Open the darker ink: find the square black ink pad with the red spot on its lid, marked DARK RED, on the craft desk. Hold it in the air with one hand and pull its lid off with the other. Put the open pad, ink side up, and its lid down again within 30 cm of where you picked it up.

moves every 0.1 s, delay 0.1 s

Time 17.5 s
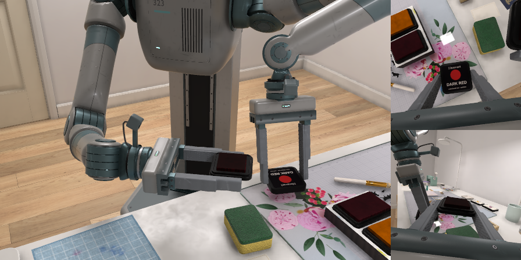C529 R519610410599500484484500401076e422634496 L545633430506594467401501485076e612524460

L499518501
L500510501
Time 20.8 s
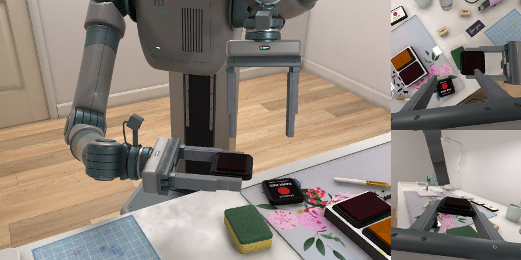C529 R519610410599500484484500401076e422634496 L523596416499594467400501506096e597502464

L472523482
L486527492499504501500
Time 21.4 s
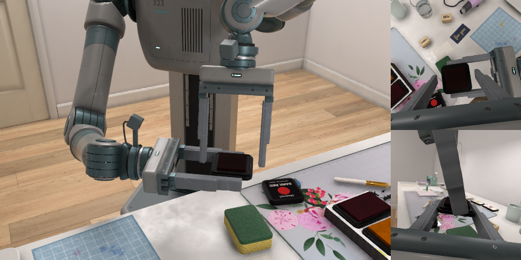C529 R520610410599500484484500401076e422634496 L514606410495594466401500515096e590506456

hold
L500499501500500500460
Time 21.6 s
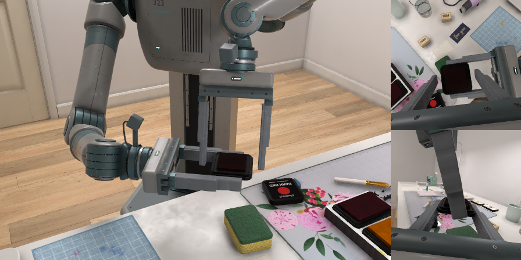C529 R519610410599500484484500401076e422634496 L514607410495594466401500515096e590506456

L500499501500500500460
L500499501500500500460
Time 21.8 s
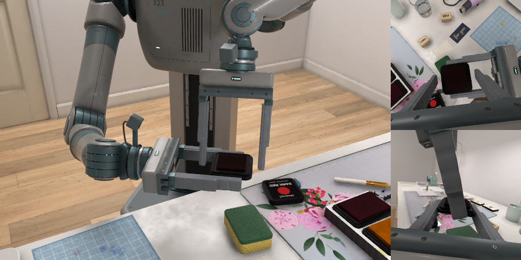C529 R519610410599500484484500401076e422634496 L514607410495594466401500515076e590506456

L500499501500500500490
R500498502500500500534 L499499501500500500490
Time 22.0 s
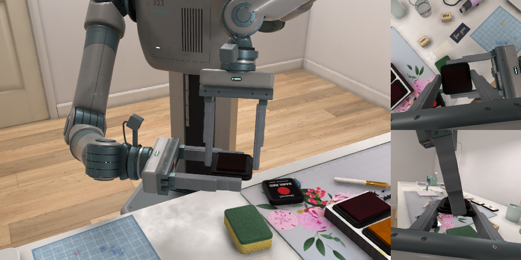C529 R519610410599500484484500401076e422634496 L514607409495594466401500515076e590506456

L499499501500500500490
hold
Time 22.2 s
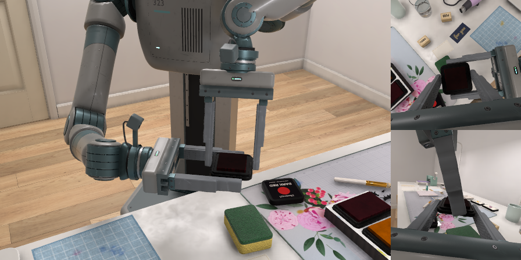C529 R520610410599500484484500401109e422634496 L514607409495594466401500515076e590506456

R499499501
hold
R491499502 L506500500500498500500
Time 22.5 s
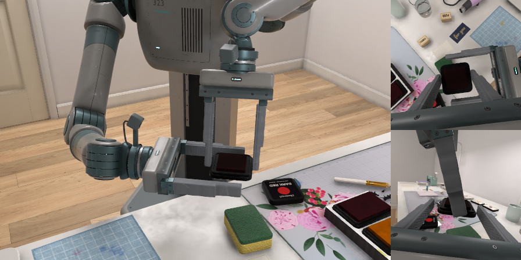C529 R520610410599500484484501401110e422634496 L514607409495594466401500515076e590506456

R478499504 L516502499500495500500
R461498507 L532506496500491500500
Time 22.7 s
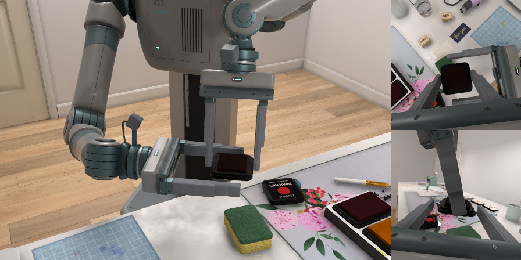C529 R517610411599500485485501401110e421634497 L516607409495594466401500513076e591506457

R446496509 L546510494500486499500e528515507
R439491510 L556515492500483499500
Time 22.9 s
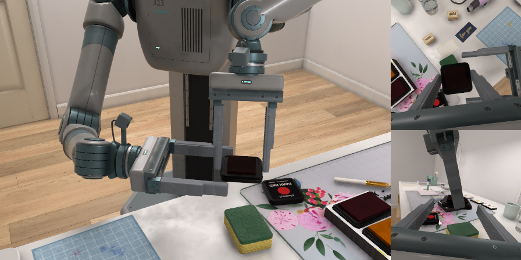C529 R509609412599500484484501401110e415635499 L522609408497594466400500507076e596508458

R438486510 L561519491500481499500
R447483509 L558526491500482500500
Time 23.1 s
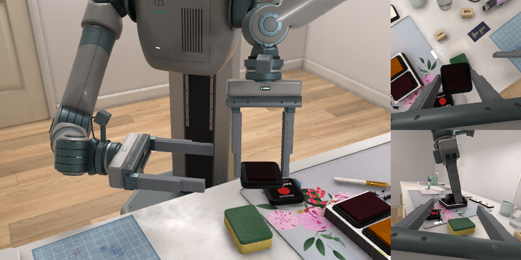C529 R499608413599500484484501401110e408635501 L532612406501594467400500496076e602512460

R459483508 L552534493500484500500
R474487506 L540541495500487499500
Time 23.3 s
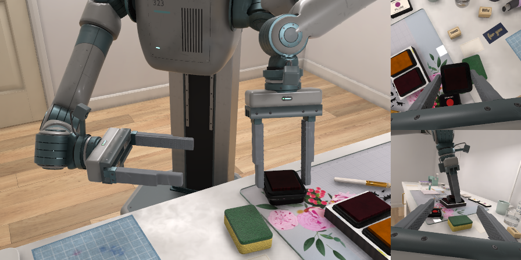C529 R490604415599500484484501401110e402634502 L544619404505594467401500484076e607516461

R486493503 L527544497499491499500
L514541499
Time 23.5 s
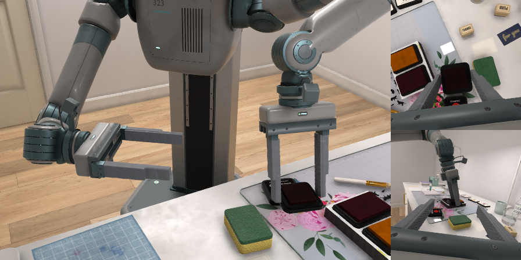C529 R488603415599500484484501401110e400634503 L548625403507594468402500479076e609520460

L506536500
L502528502
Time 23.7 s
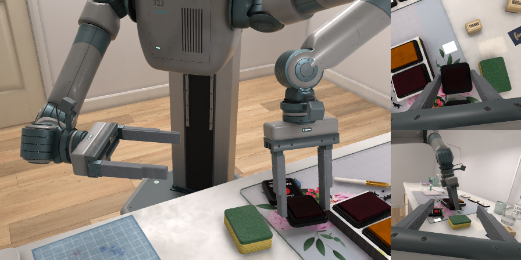C529 R487603415599500484484501401110e400634503 L549632403508594467402500478076e608523458

L500521502500500500500
L499512501
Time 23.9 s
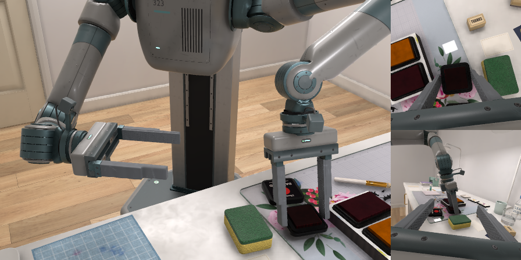C529 R487603415599500484484501401110e400634503 L549637403508594467402500478076e607525457

L499505501
hold
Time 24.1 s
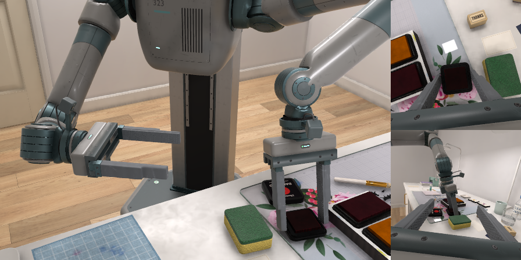C529 R487603415599500484484501401110e400634503 L549638403508594467402500478076e607526456

hold
L500500501500500500510
hold
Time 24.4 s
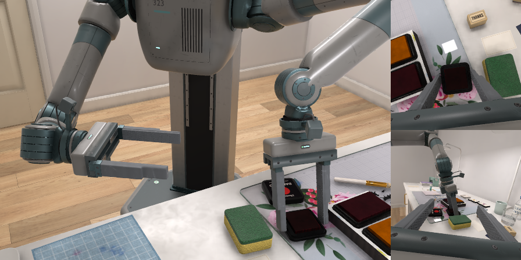C529 R487603415599500484484501401110e400634503 L549638403508594467402500478076e607526456

hold
hold
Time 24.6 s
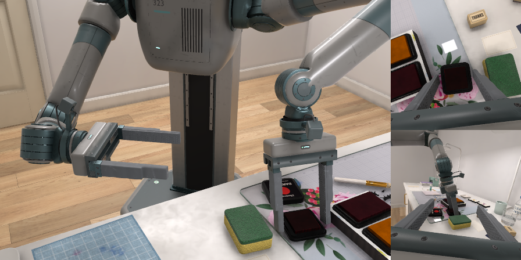C529 R487604415599500484484501401110e400634503 L549638403507594467402500478086e607526456

L499496501
L499487501
